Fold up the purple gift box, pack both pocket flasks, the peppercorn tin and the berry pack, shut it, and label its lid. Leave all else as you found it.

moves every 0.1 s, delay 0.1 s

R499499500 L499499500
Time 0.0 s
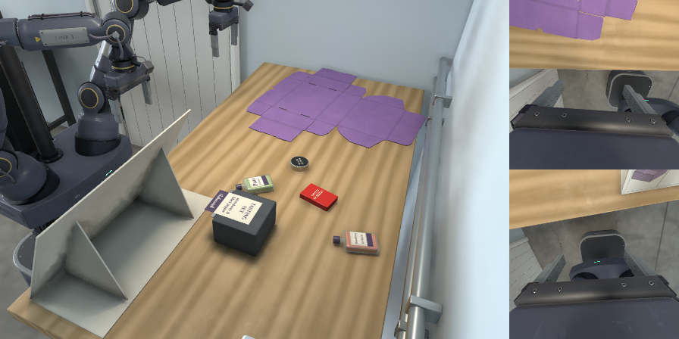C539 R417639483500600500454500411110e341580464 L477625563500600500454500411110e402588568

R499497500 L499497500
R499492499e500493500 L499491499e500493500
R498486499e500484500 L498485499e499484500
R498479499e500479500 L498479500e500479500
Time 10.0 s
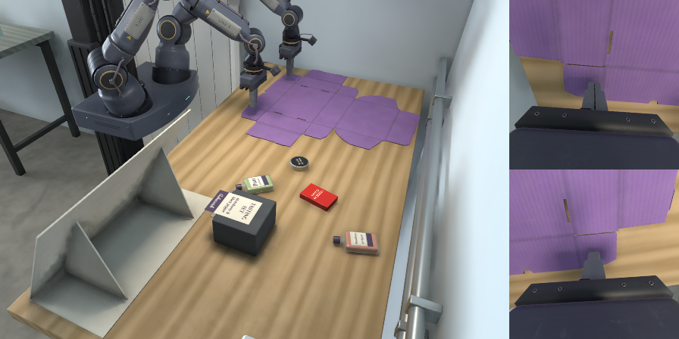C539 R499670544499600498452498412000e436564539 L540670618502600502452503413000e478568640

R485504466498499501500 L521504540502499499500
R491509480 L512508524502500499500
R496513493 L503513507
R498513499 L500513500
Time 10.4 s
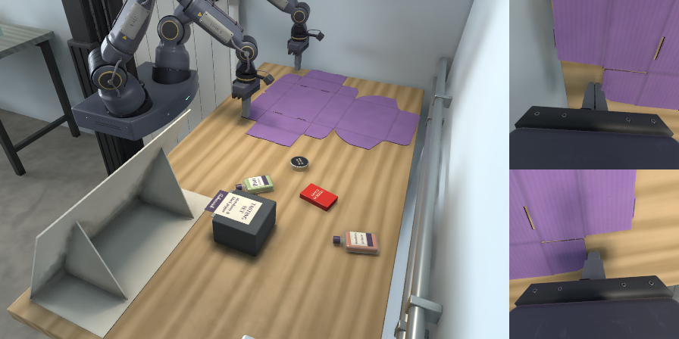C539 R494673533498600496452496412000e436563535 L548673632502600505452505412000e482572642

R499510500 L499510499
R499506500 L498505500
R499502500
hold
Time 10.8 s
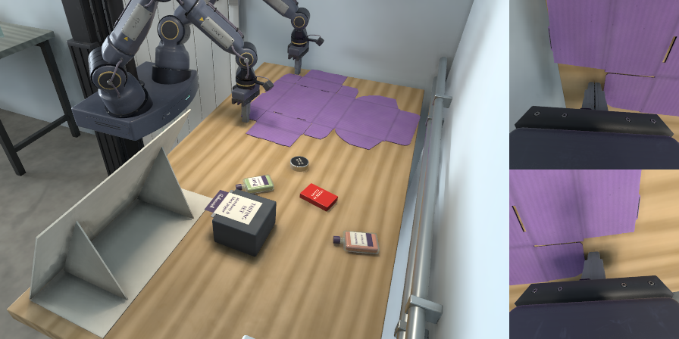C539 R494676533498600496452496412000e438564535 L548676632503600505452505412000e483573642

hold
R502501506 L495501494
R505500511 L493499488
R505498511 L493497488
R502494505500500500500 L496493493
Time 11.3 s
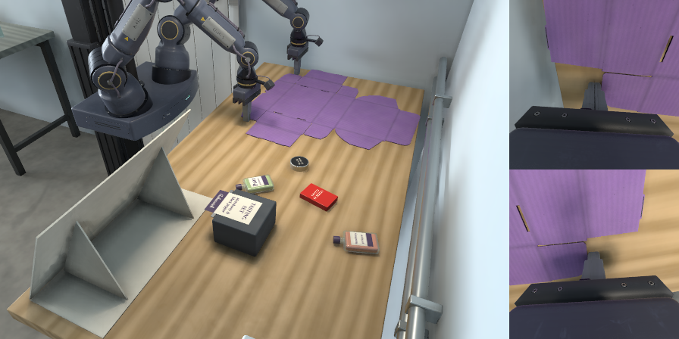C539 R495676535497600495452495412000e438565537 L547676630503600505452506412000e482572641

R503485507 L495485492
R503481507 L495482492
R499498501 L499499498
R496517494 L503518504
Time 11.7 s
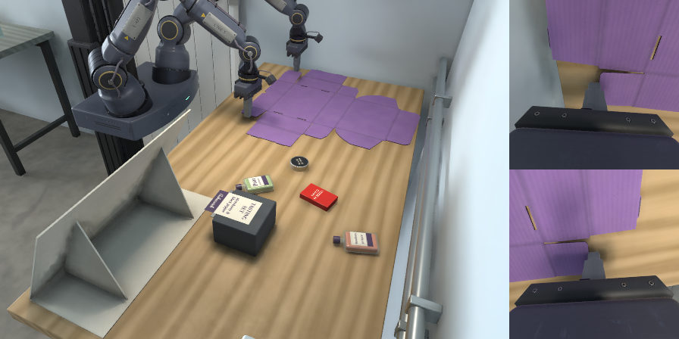C539 R496672535497600495452494412000e437564537 L546672629503600506453507412000e481571641

R498516497 L501516501
R501502504 L496502495
R503491508 L494491492
R504482509501500499500 L495482491498500501500
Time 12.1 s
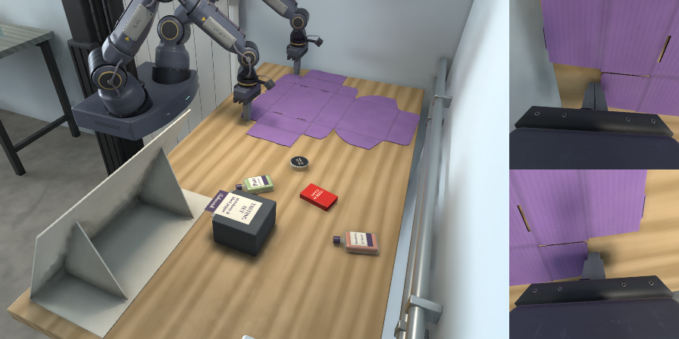C539 R495676535497600495452494412000e438565537 L547676630503600506452506412000e482572641

R505476512508500495500 L493476486492500504500
R507475516515500492500 L491476483486500507500
R509477519517500490500 L489479479483501509500
R512482524518499490500 L487485475482501510500
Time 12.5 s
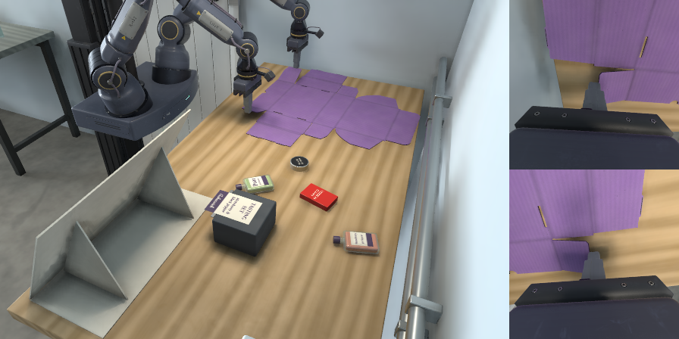C539 R497666538504600507452508413000e431560529 L545665626497600494453493412000e479570646

R514489528518499490500 L485492472481500510500
R514495527518500491500 L486495474482500509500
R512497525517500491500 L486496475483500508500
R512500524516500491500 L485500474484500508500
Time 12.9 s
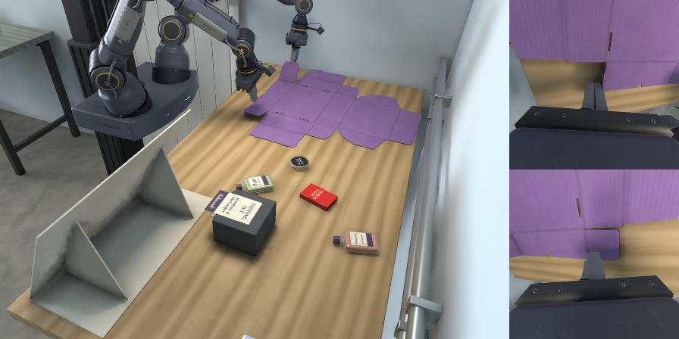C539 R503662549517593532456536418000e431561520 L539662615483593468455464418000e481573650

R511505523513500493500 L486505475487500507500
R511508522509500495500 L487508477491500505500
R510511519501500499500 L488512481499500500500
R508514517494500503500 L490514483507500496500
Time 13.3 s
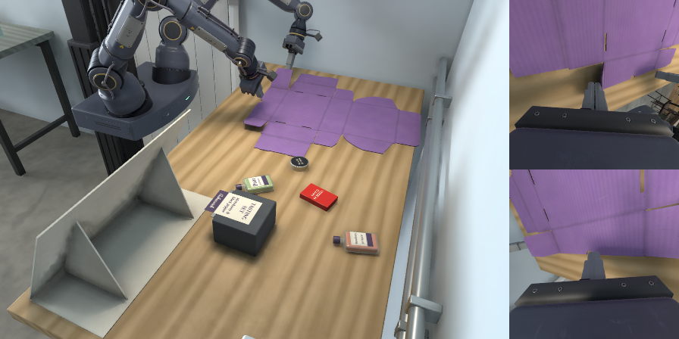C539 R509665559525585546460552425000e436566518 L534665605475585454460447425000e483576651

R505514512489500505500 L493514488512500494500
R503514508487500506500 L495514491513500493500
R501510504491500504500 L497510495509500495500
R500508502496501502500 L497507496
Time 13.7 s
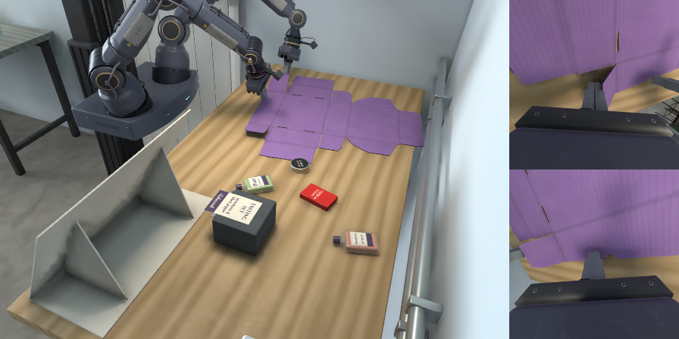C539 R511671564518593532456537418000e441568532 L531671600482593468456464418000e481572644

R500506500 L498506497501500499500
R500506501 L498506498
L498504499
R498501498500499500500 L497501498
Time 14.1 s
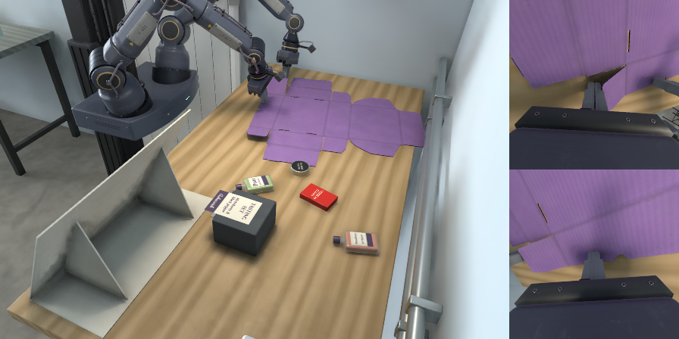C539 R512675565517594530455534418000e443569533 L531674599484594470455466417000e482573643

R489499490500498500500 L488499490500499500500
R480499480500498500500 L478499482500497500500
R477499476500497500500 L473499478501497500500
R477499476500497500500 L472499477500497500500
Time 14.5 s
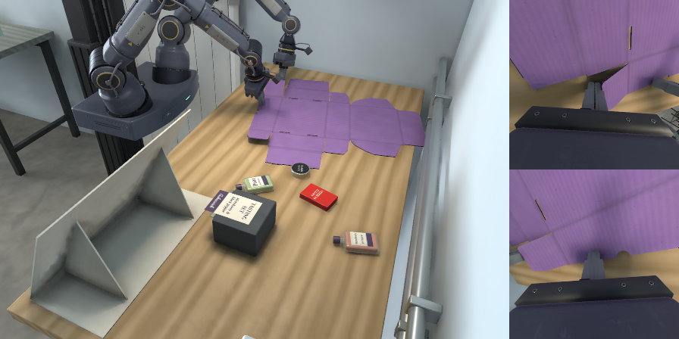C539 R506675559516594530457534416000e439566527 L524675594484594469458466416000e479570641

R476500476500497500500 L472499477500497500500
R476500476500497500500e487492485 L473499478500497500500
R477499476500497500500 L473499478500497500500
R477499477500497500500 L473499479500497500500
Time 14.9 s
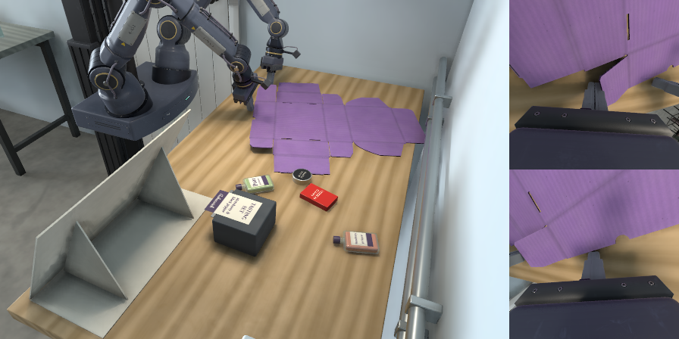C539 R496675549515594531461535415000e433563520 L512675585486594469461466414000e475565638

R476500476500497500500 L473499478500497500500
R478500478500497500500 L474500479500497500500
R487500487 L484499487
hold
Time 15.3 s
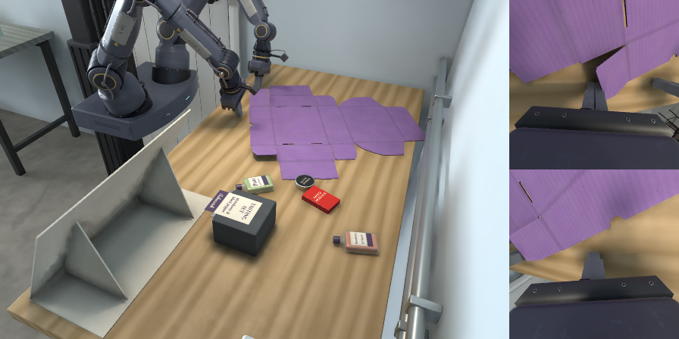C539 R487675539514594532465535413000e427561513 L501675576487594469465466413000e472563634

R499499500
hold
hold
hold
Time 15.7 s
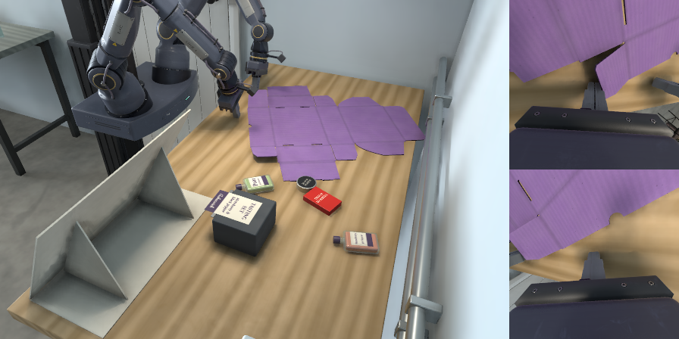C539 R486675539513594532465535413000e427560513 L501674576487594469465466413000e472563634

R500500500 L500500500
R500500501
R500500501
hold
L499500500
hold
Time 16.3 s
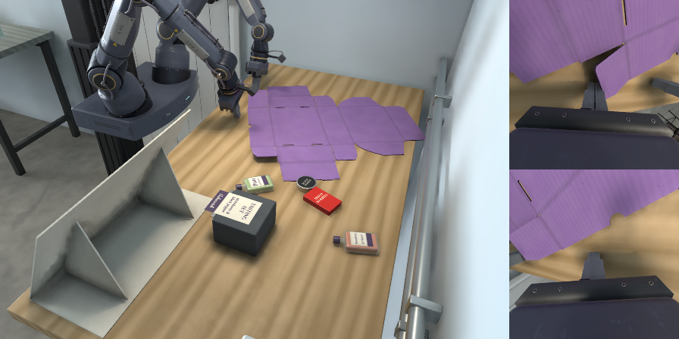C539 R487675539513594532465535413000e428561513 L501675576487594469465466413000e473563634

R499488500498498500500
R499468499496496501500
R500458494495494501500
R504460484494494501500
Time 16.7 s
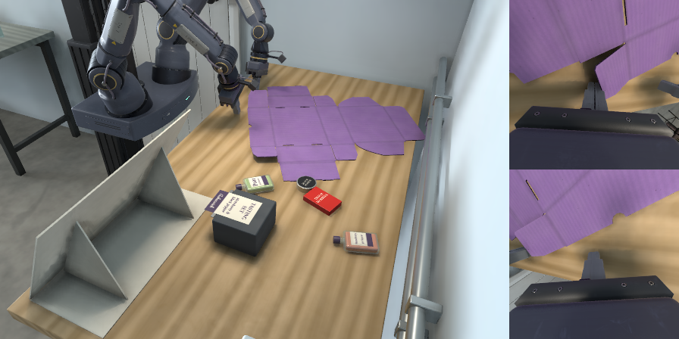C539 R487666539511595529468531410000e421556516 L501675576487594469465466413000e473563634

R509471472494494501500
R514487461494494501500
R516497454494494501500
R516500453494493501500
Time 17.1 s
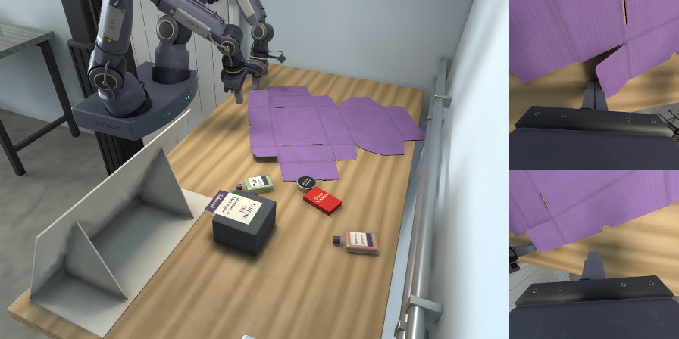C539 R493656522507598520478521405000e422557514 L501675576487594469465466413000e473563634

R516500454494493501500
R517500453494494501500
R517500452494494501500
R516500454494494501500
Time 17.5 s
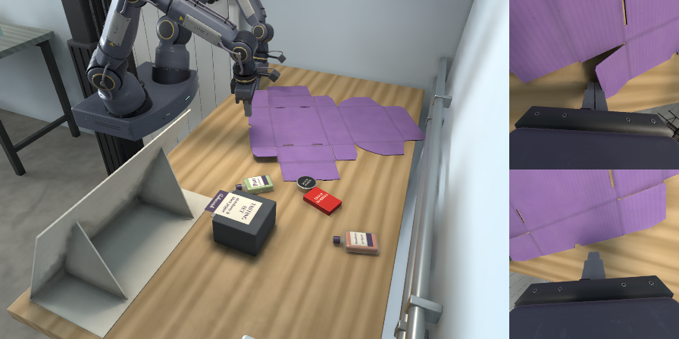C539 R499656504504599513486513402000e429563509 L501675576487594469465466413000e473563634

R516500454494494501500 L499488501504496499500
R517500454494494500500 L500469503511488498500
R516501453494494500500 L504460506516483497500
R517503453494494500500 L509461510518481497500
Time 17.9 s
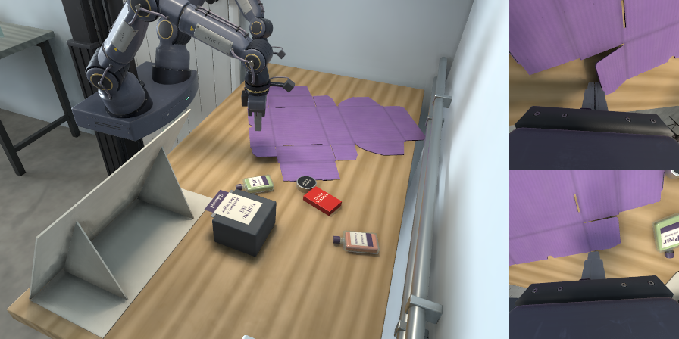C539 R507656483502600505495505400000e437572504 L502666576492597477475476406000e463556631

R514514462494494501500 L510484512518481498500
R508530477493494501500 L507518511518481498500
R503538489495495500500 L504537507514486498500
R500536497 L501536503507494498500
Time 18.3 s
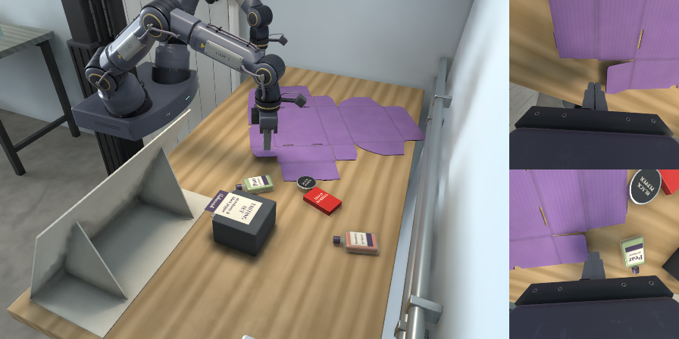C539 R512666469500600496505496400000e444582500 L505666581499600502502502400000e464557619

R499526501499500500500 L499526501
R499516502 L498517501
R499508504 L499508498
R499502509 L500502491
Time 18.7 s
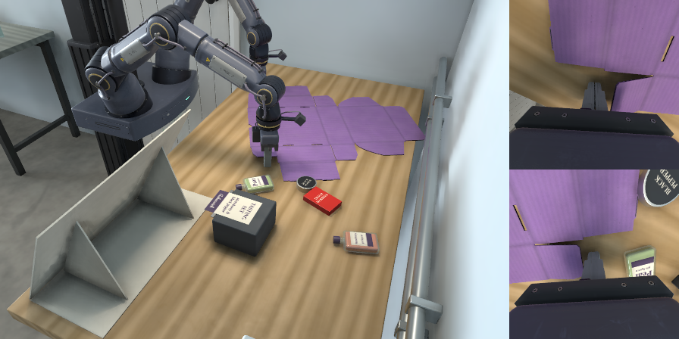C539 R512676469500600495505495400000e446585500 L506676581500600506505506400000e467560614

R499495513 L500496487499500500500
R499486511 L500487489
R498479509504500500500 L500479492495500500500
R499476512511500500500 L499476490488500499500
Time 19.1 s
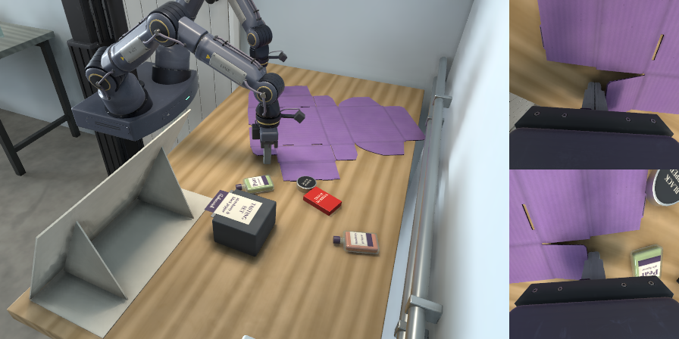C539 R511672473500600495505495400000e444581501 L506673576500600504505505400000e465559615

R499476514517500501500 L500478487484500499500
R498479518519500501500 L500480483482500499500
R498485522518500501500 L501485479482500499500
R498490526518500501500 L501490476482500499500
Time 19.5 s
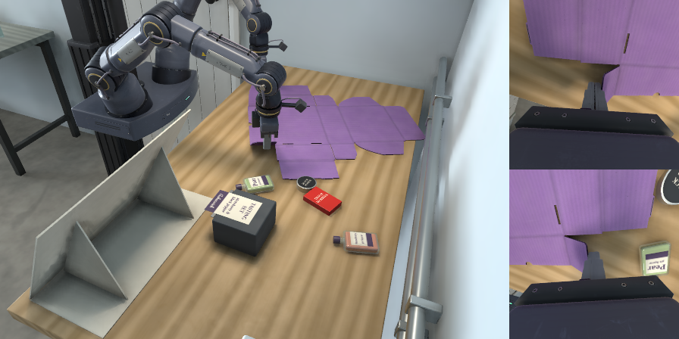C539 R511663479499598520505520402000e442583496 L506664570501598480505480402000e463556626

R497496528519500501500 L501495473481500499500
R497500529519500501500 L501500472481500499500
R498504528516500501500 L501504473484500499500
R497507527513500501500 L501507474487500499500
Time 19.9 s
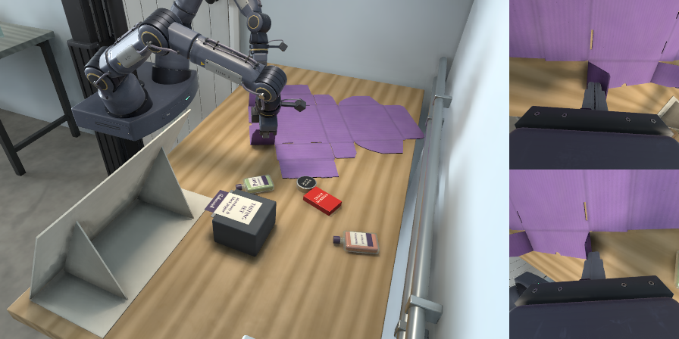C539 R510662493497588548505548412000e442587491 L507663556502588452504452412000e469560631

R497511525506500501500 L501510476494500499500
R498514521496500500500 L501513480503500500500
R498515516489500499500 L500515484510500501500
R498514512486500499500 L499514489514500501500
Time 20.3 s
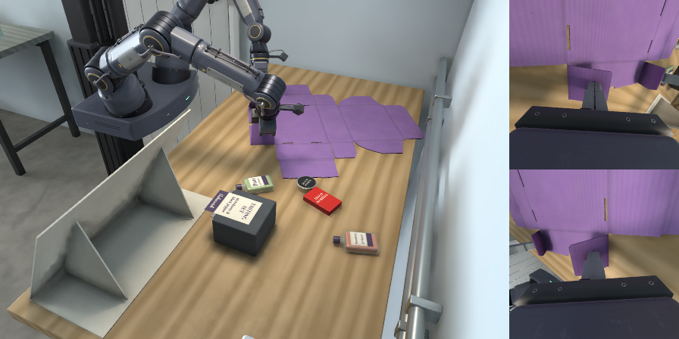C539 R510668502497589546505546411000e442584495 L507669547502589454505454411000e473563621

R498512507487500499500 L499512493513500500500
R499509505492500499500e504494514 L499509496508500500500
R499507503 L500507499
R499506503 L500507499
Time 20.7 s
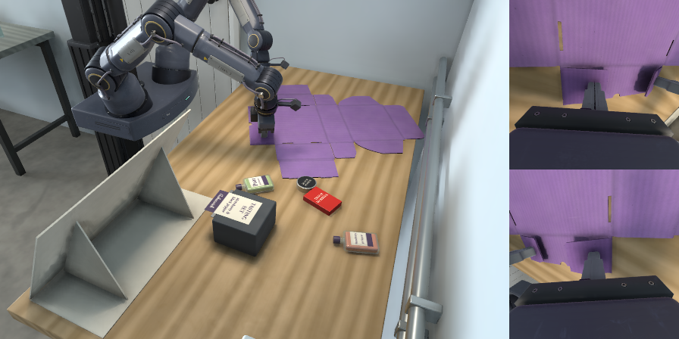C539 R510673504498594534505534406000e443581500 L507673545501594466505466406000e472564611

R499505502 L500505499
R499503501 L500505499
hold
hold
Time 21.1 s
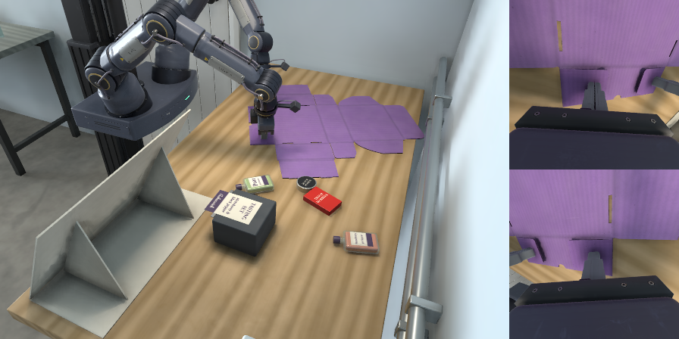C539 R510674505499594534505534406000e444581500 L507673545501594466505466406000e472565610

R493501505500501500500 L496504505500501500500
R488502511500503500500 L492503510500503500500
R484502515500504501500 L490503514500504500500
R484502515500504501500 L490503514500504500500
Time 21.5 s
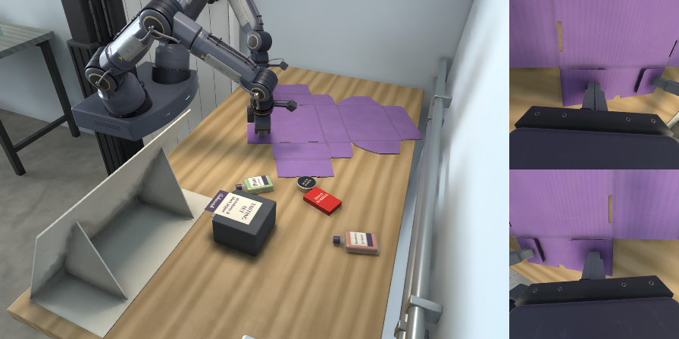C539 R506674508500594534501534406000e441577501 L505673548500594466501466406000e472563613

R484501515500504501500 L491503515500504500500
R483501516501504501500 L491503515500505500500
R483502517501505501500 L491503516501506500500
R483502518500506501500 L492503517501506501500
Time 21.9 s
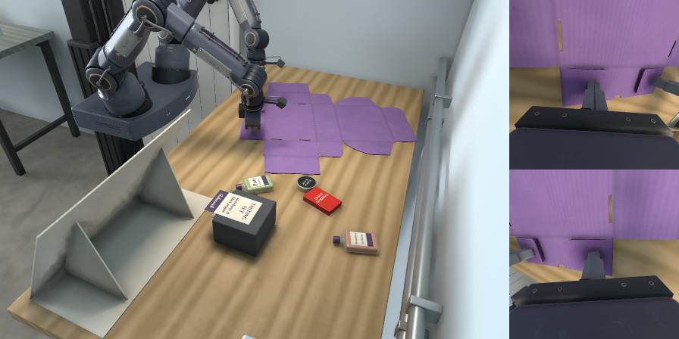C539 R500674514502594534494534406000e436572503 L502673554499594466494466406000e471562619

R483501519500507501500 L492503517500507501500
R482501520501507501500 L493503518500508500500
R482502521501508500500 L494503518500508500500
R483502521501509500500 L495503518500508500500
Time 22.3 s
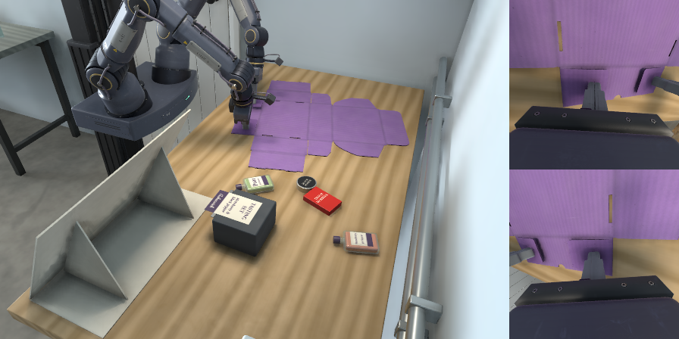C539 R493674521507594533484534407000e431566506 L500673561494594466483465408000e472562625

R482501522501509501500 L496503518501509500500
R482502522500509501500 L496503518501510501500
R483502523500509501500 L497503518500510501500
R484502523501509501500 L498503518500510500500
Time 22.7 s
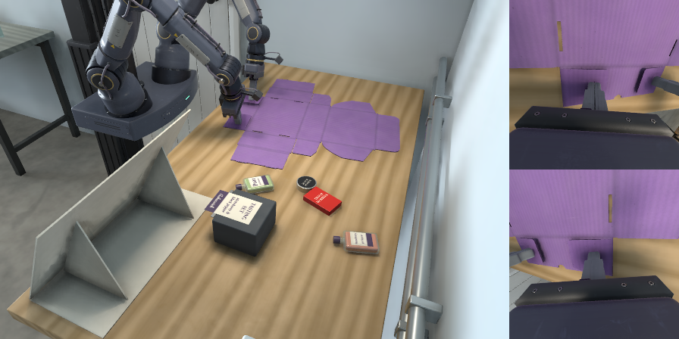C539 R487674530511594531471533410000e427561510 L499673568489594467470466411000e472562631

R489502515501506501500 L498503512
hold
R498502502
hold
R498498501 L500499503501500500500
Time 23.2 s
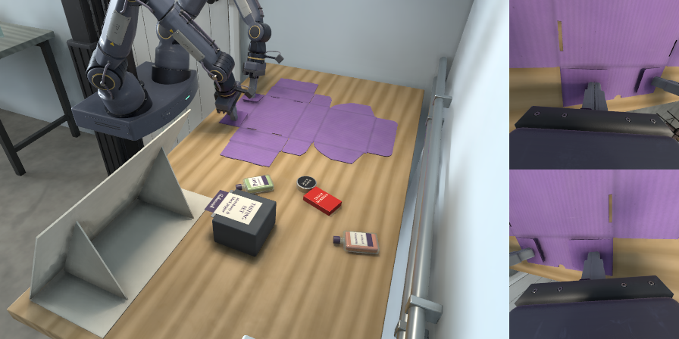C539 R484674533513594531466534412000e425560512 L499673571488594468466466413000e472562633

R497480497498500501500 L503482510503500499500
R497459490495500502500 L508462518505500498509
R497449486494500502500 L510452521506500497500
R500452481494500502500 L514454521506500497500
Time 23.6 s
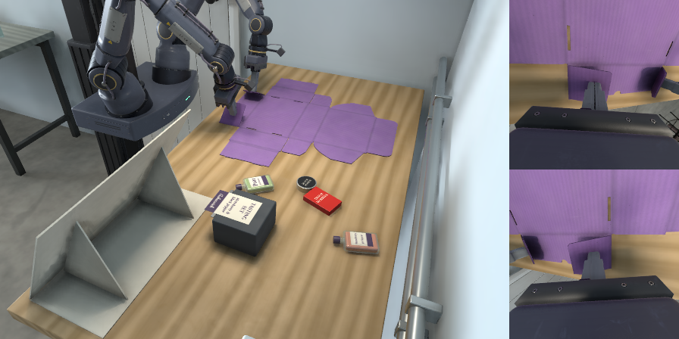C539 R484662531511596527465529411000e416554515 L502662576489596473465471411000e463557637

R509464471494500502500 L526465521506500498500
R518477461493500502500 L538477521506500498492
R524490455493500503500 L547489520507500497500
R526498454494500503500 L550497517507500497500
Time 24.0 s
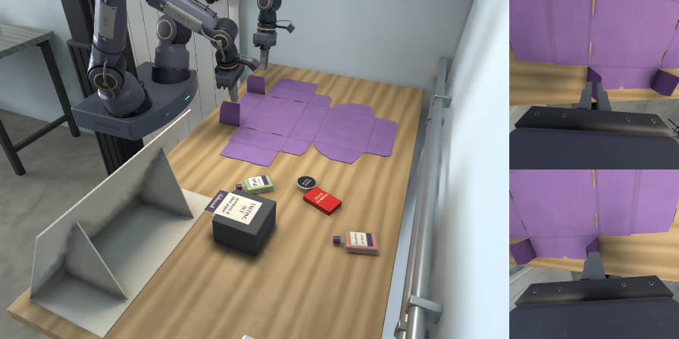C539 R489649516508598517464519409000e417555514 L515649585493598482464480409008e464557637

R527503456494500502500 L550503515506500498500
R529506458494500501500 L551506512506500497500
R532513464493500501500 L549513506506500496500
R536520469493500502500 L548520499506500496500
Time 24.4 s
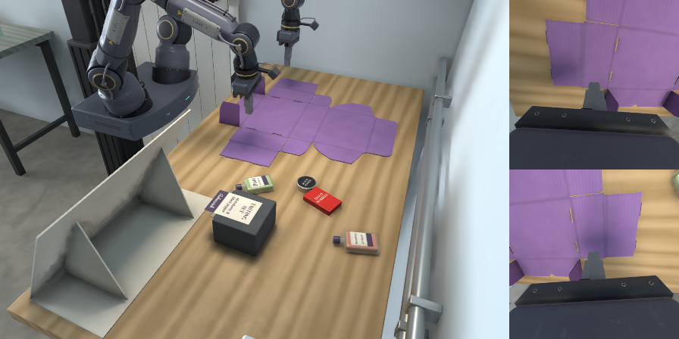C539 R504652495504600507464508407000e431564511 L541652591498600492463492407000e477566630

R538525475494500502500 L545525494506500497500
R538527477494500501500 L544527491506500497500
R538528478493500501500 L544528489506500497500
R536528479493500501500 L541528491505500496500
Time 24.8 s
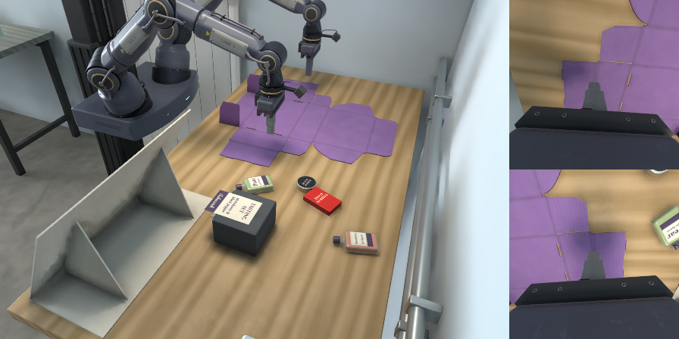C539 R521663484500600498464498407000e449582510 L561663587501600502463502407000e491584617

R522529488 L524529495503500497500
R506528496 L507528498
R499518500 L499519500
R499511501 L498512500
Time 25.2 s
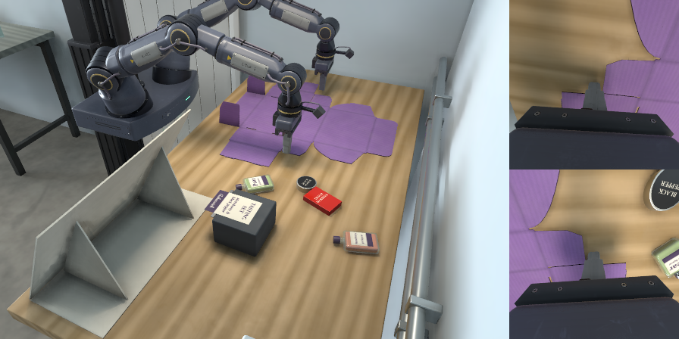C539 R526674481499600495464495407000e455593509 L568674586503600504463505407000e496594613

R499505501 L499505499
hold
hold
R501500507 L497501493
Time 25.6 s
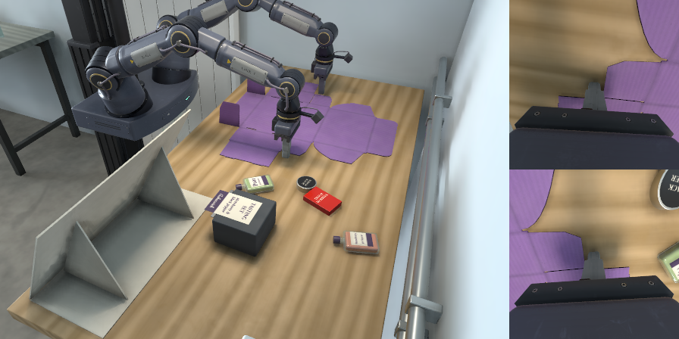C539 R526676481500600494464495407000e456594509 L568676586504600504463505407000e496594613

R503500512 L495500487500501500500
R503497511 L495498488
R501493505500501500500 L497494494
R501485507 L496485492
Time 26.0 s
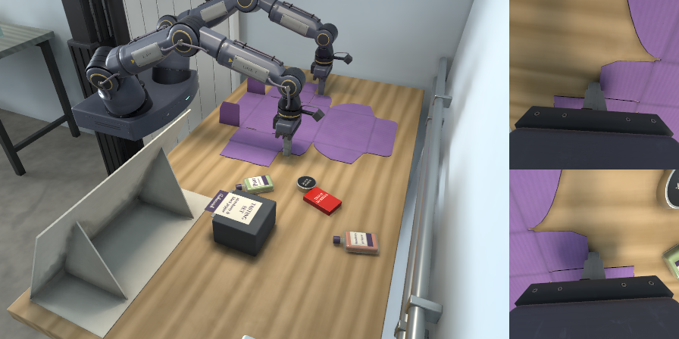C539 R527676483499600494463494407000e456594511 L567676583504600505463506407000e496594611

R501482508 L496482492
R499499501 L498499499
R497518493 L501518506
R498517497 L500517503
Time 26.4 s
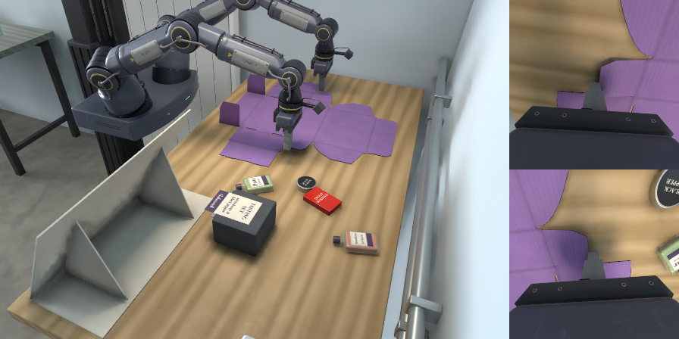C539 R527674483499600494463494407000e456594510 L567674583504600505462506407000e496594612

R500502505 L497502496
R502491509 L496492492
R502482508502500499500 L496483491498500500500
R504476513508499497500 L494476487492500503500
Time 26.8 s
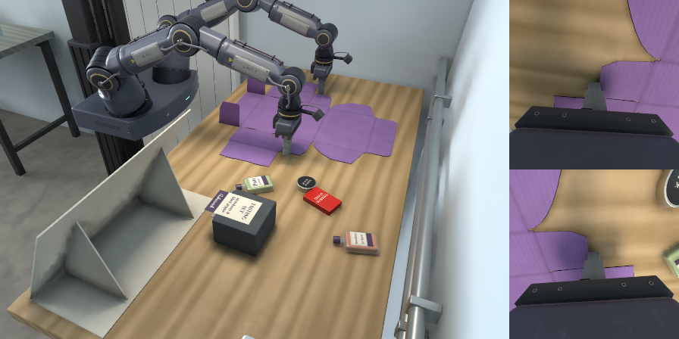C539 R527674483499600494463494407000e455592511 L567674583504600505463506407000e495593611

R505476516514499495500 L493475484486500505500
R504485514511500495500 L494485487489500504500
L496495491494500502500
hold
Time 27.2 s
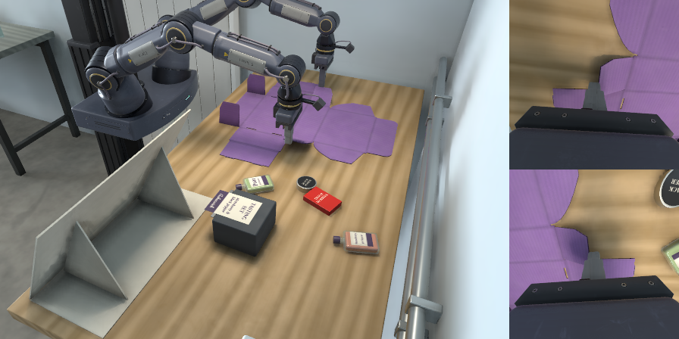C539 R528666486505600505462507408000e453590508 L566666580499600493463494407000e495592615

R501501506502499500500
hold
R501502506
R502501507503500499500 L496500492497500501500
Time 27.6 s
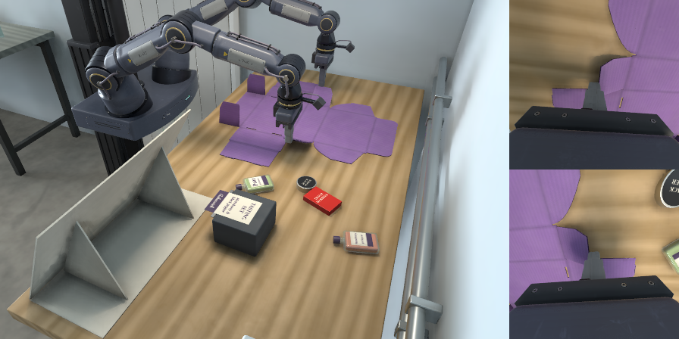C539 R528666486504600506463507407000e453590508 L566666580499600493463493407000e495592615

R504495515509500497500 L493494485491500503500
R508489523516499494500 L490489477485500506500
R510492529519499493500 L488492471482501507500
R510496528518500493500 L488497470481501508500
